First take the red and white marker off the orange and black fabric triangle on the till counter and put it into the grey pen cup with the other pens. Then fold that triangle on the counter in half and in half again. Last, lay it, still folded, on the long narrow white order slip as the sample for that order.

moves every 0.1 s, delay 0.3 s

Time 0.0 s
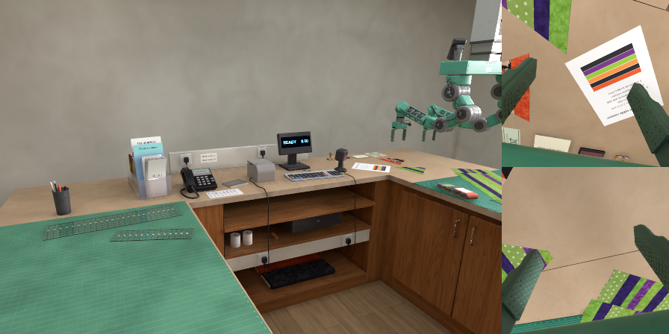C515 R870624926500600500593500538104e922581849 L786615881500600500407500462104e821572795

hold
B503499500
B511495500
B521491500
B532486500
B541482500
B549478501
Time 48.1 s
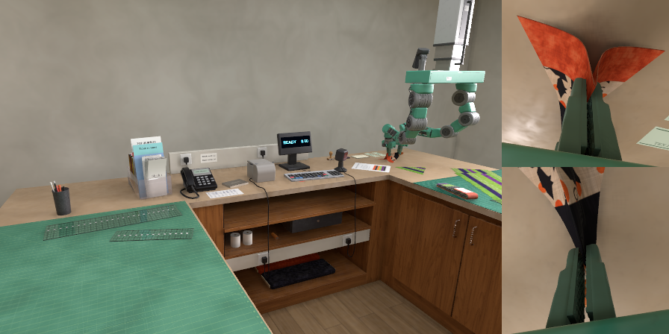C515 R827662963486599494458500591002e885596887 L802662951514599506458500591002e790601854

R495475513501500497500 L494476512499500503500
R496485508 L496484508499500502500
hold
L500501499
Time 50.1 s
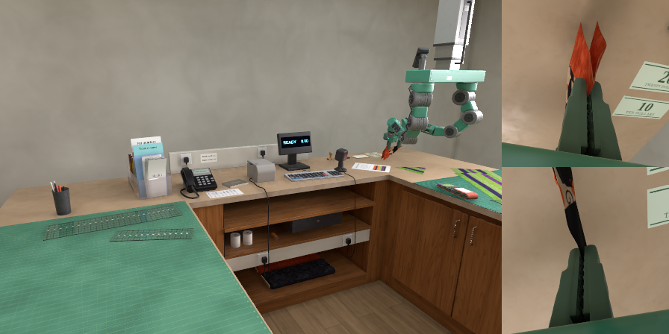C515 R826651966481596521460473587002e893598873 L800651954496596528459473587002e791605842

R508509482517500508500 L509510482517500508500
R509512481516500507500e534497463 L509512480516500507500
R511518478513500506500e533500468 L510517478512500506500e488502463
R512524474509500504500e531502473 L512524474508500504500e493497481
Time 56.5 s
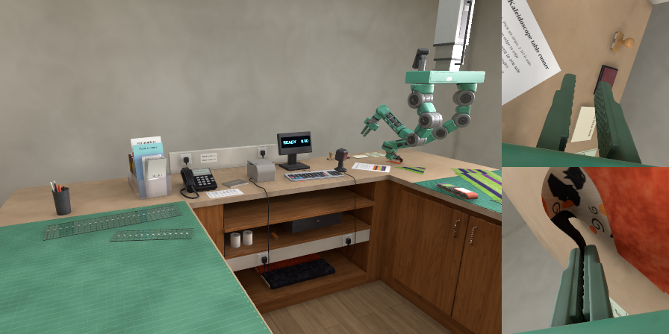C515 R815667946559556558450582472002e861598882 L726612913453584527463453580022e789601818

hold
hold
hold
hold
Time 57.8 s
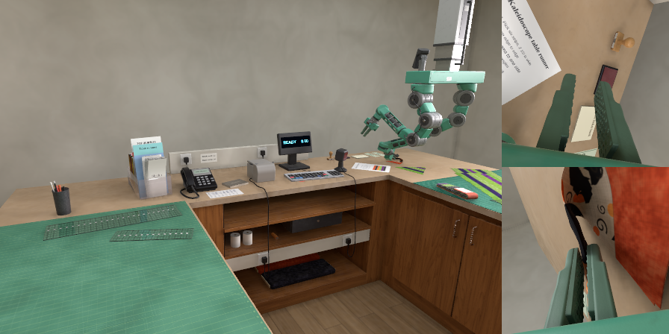C515 R812666945566553553462585463015e850592886 L726612913453584527463453580022e789601818

R499486499496507510504
R507490501495510514500
R510492501495511515504
R510493501495511515500
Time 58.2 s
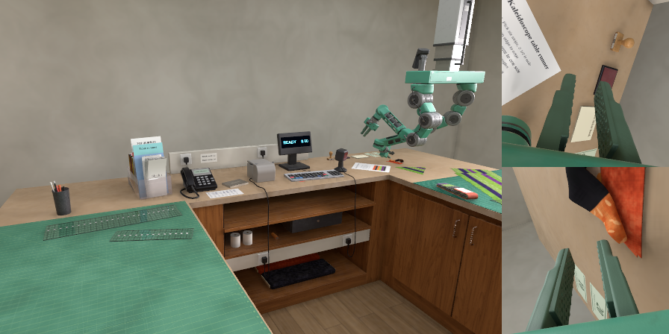C515 R803659944565557550457582463027e847588887 L726612913453584527463453580022e789601818

R510492501495510515504e525503500 Le500501500
R510492501495511515500
R509492501496511515505
R508493501495511516500
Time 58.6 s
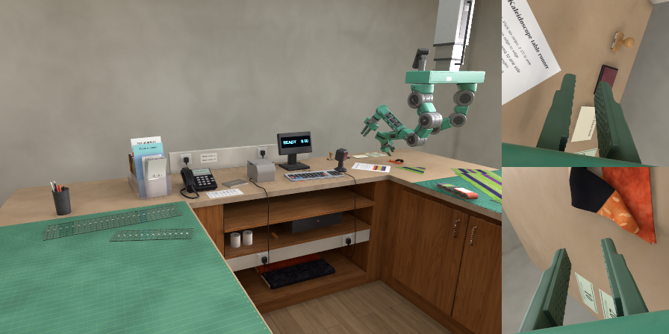C515 R807656944558573536435568466035e858591887 L726612913453584527463453580022e789601818

R509492501495511515505
R508491502495511515500
R508491502495511515504
R508491502495511515500
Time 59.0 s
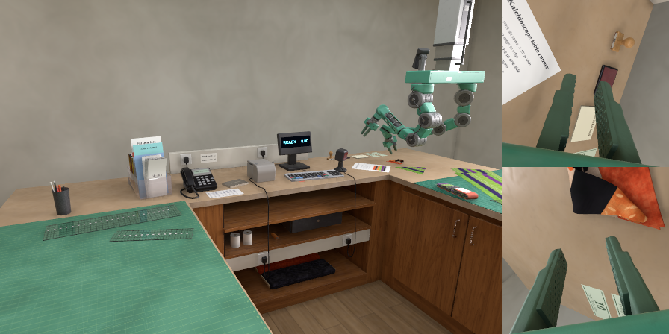C515 R811653945544587523417549473044e868593886 L726612913453584527463453580022e789601818

R508491502495511515504
R507490502495511515500
R507490502495511515505
R507490502495511515500
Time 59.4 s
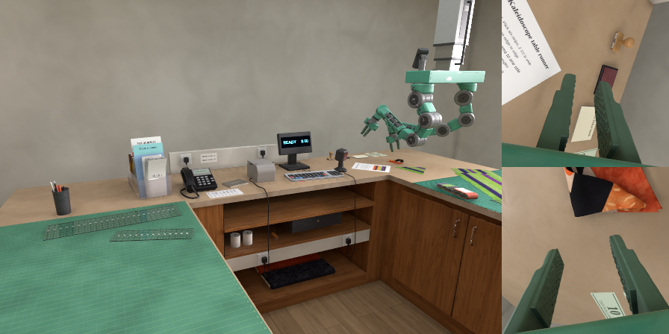C515 R814649945526596511405528484053e876596885 L726612913453584527463453580022e789601818

R507490502496510514500
R504493501497506509500
R502498500
hold
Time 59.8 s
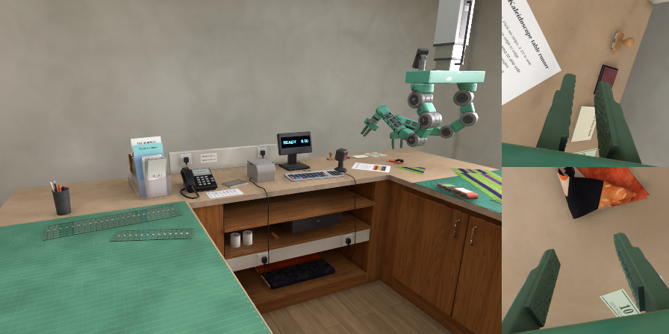C515 R817645946506600502400506499060e883598882 L726612913453584527463453580022e789601818

R500501500500500500500
hold
hold
R503519490500498500493
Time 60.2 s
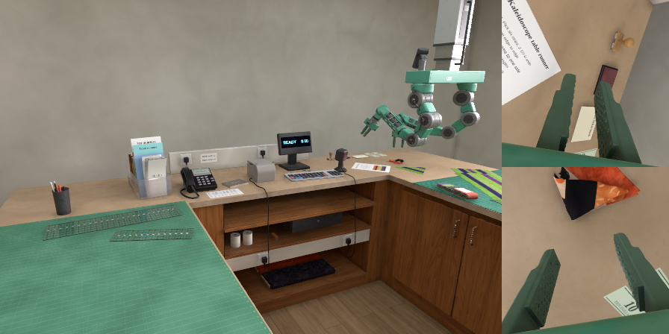C515 R818643946500600500400500502060e884599882 L726612913453584527463453580022e789601818

R506538481500496500488
R508549475500495500500
R505545480500496500500
R503541488
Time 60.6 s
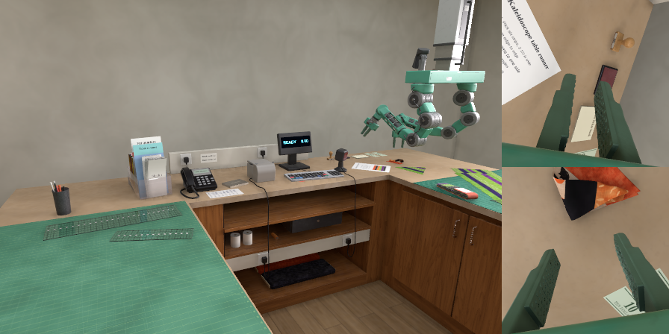C515 R818648944500600500400500500060e887601879 L726612913453584527463453580022e789601818

R501536496
R500528500
R500520500501500501484
R500510500
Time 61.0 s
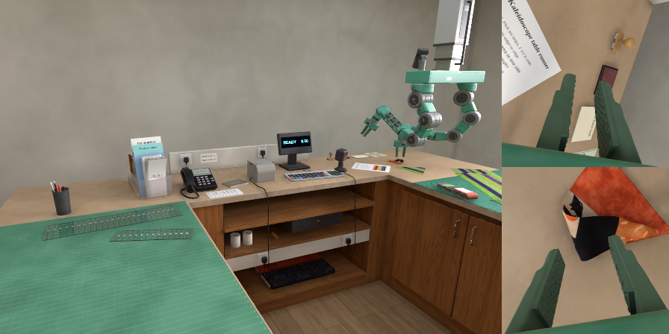C515 R820666937501600499400501496048e891605875 L726612913453584527463453580022e789601818

R500505500500500500472
R500503500
R500503500500500500490
R501504499500500500491
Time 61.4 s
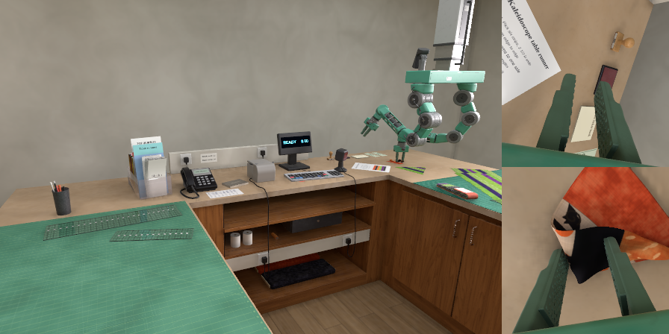C515 R820673937500600500400500496031e891606875 L726612913453584527463453580022e789601818

R501504499500500500492
R501504499500500500492
R501504499500500499492
R501504499500500499493
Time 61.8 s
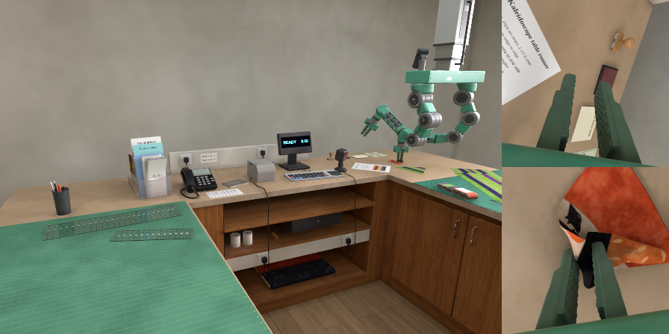C515 R820674937500600500400500496016e891606875 L726612913453584527463453580022e789601818

hold
hold
hold
hold
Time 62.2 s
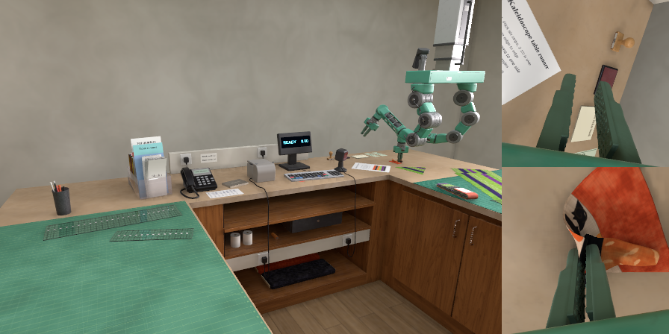C515 R820675937500600501400500496004e891606875 L726612913453584527463453580022e789601818

R501485499
R501468499
R499457501
R500457501
R498457503
R496459506
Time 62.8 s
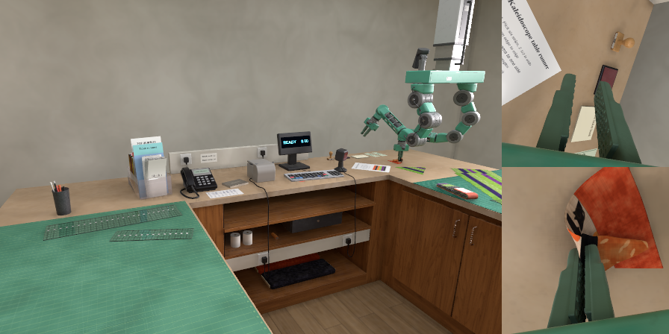C515 R820667937500600501400500496004e892604874 L726612913453584527463453580022e789601818

R492461511499505500500
R490463516499510500500
R487465521500515500500
R485468525500517500500
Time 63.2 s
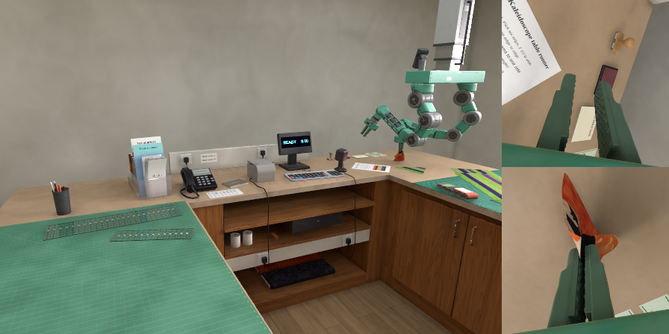C515 R819649939500600501400500496004e888601877 L726612913453584527463453580022e789601818

R482469528500518500500
R481470530500519500500
R481470530500519500500
R481471530500518500500
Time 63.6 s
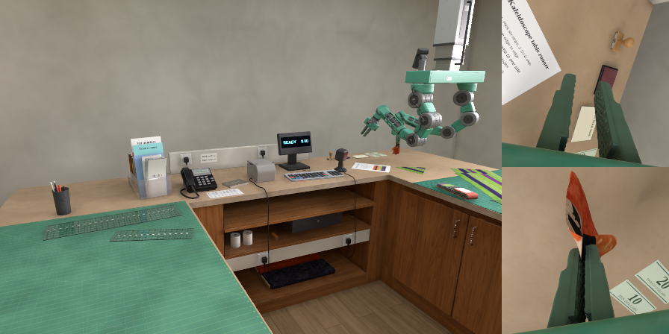C515 R814635948500600500402500518004e879596887 L726612913453584527463453580022e789601818

R481471530500518500500
R481471530500518500500
R481470530501518500500
R482471530501518500500
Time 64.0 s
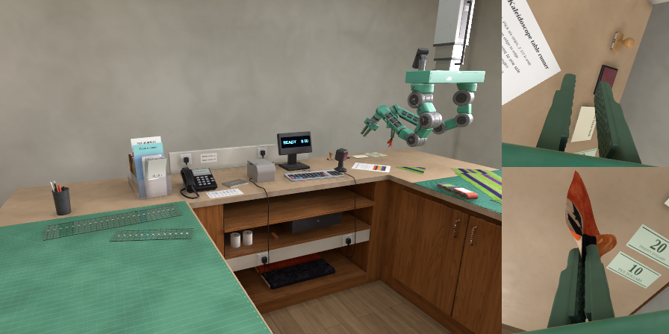C515 R806623960500600500410500543004e868588898 L726612913453584527463453580022e789601818

R481470530500519500500
R482473528500517500500
R488482518501511500500
hold
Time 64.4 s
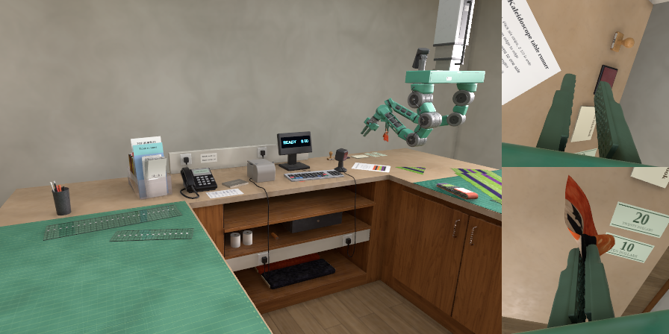C515 R798611973500600500424500565004e858578910 L726612913453584527463453580022e789601818

hold
hold
hold
hold
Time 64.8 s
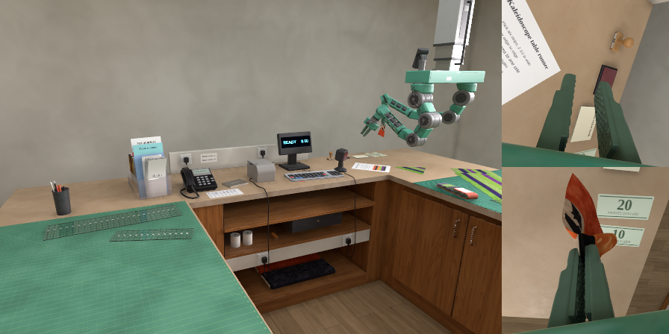C515 R794605979501600500434500575004e855574914 L726612913453584527463453580022e789601818

hold
hold
hold
hold
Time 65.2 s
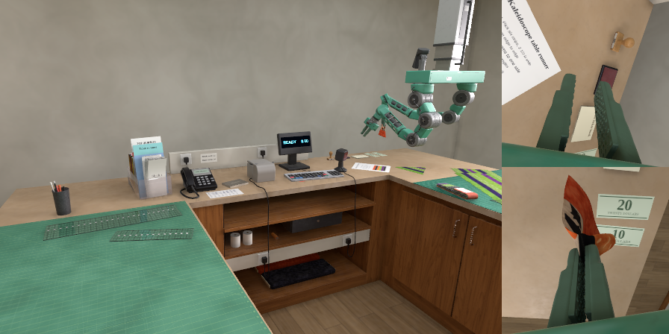C515 R794605979500600500434500575004e855574914 L726612913453584527463453580022e789601818

B501505505
B504513514
B508523526
B511532537
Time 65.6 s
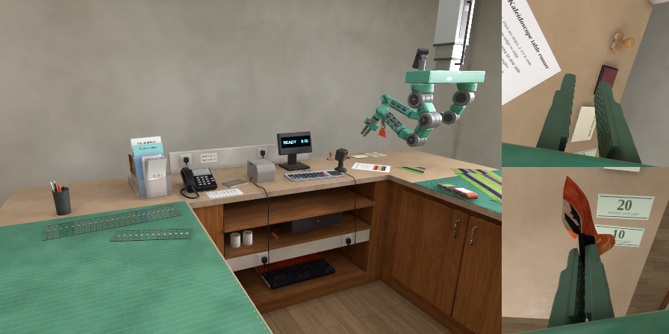C515 R794605979500600500433500575004e854574914 L726612913453584527463453580022e789601818

B513541547
B514548555
B516555562
B518560568
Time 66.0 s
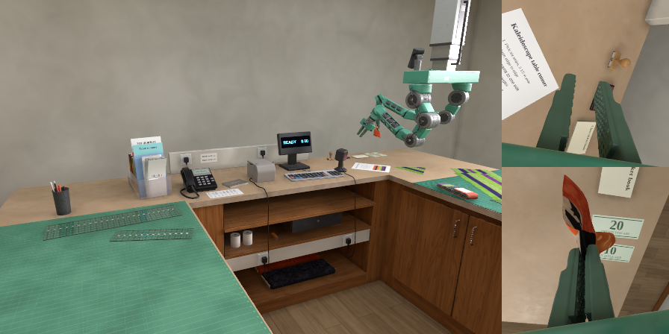C515 R772605973500600500427500569004e834574913 L710612901451584523456453576022e779601811

B519564572
B519567575
B518567576
B518566575
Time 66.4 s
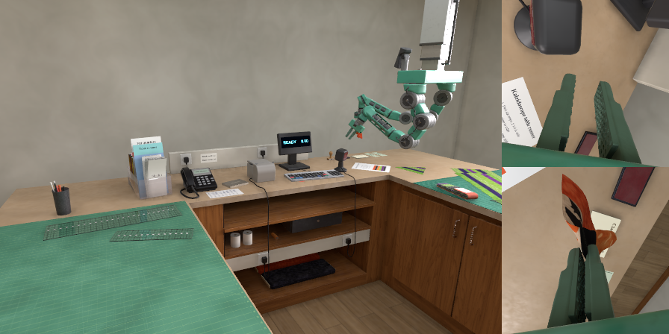C515 R725605953500600500416500554004e795574905 L677612870448584514442453567022e762601794

B518563572
B517560568
B516555563
B514548555
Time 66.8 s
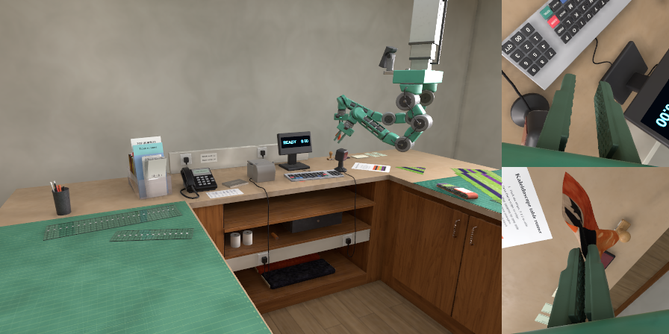C515 R675605917500600501406500534003e755574887 L647612827446584502429453552022e747601771

B512540545
B510531536
B507522525
B504512514
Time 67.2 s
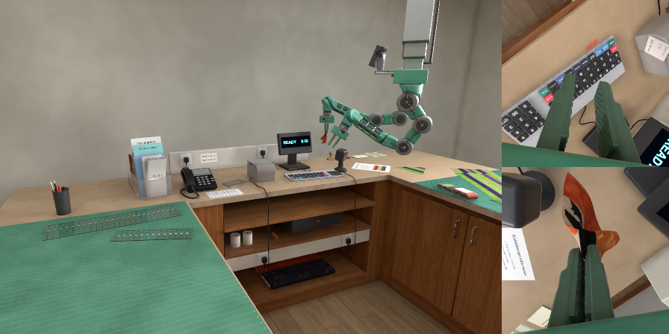C515 R642605882500600501401500516003e728574868 L630612788446584492421453539022e739601752

B503505505
B507504504
R500500501499500500500 B514510507
B523518513
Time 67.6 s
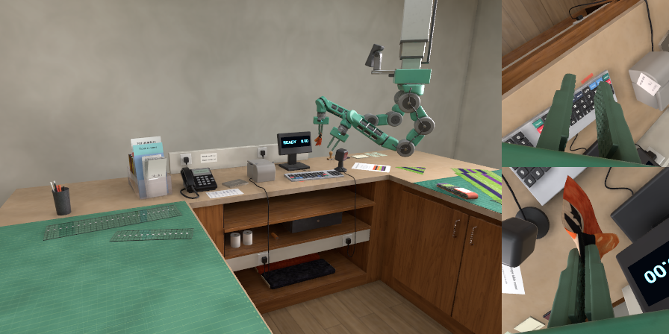C515 R632605867500600501400500510003e720574861 L626612772447584489418453534022e737601746

B531526517
B538531521
B542535524
B547539527
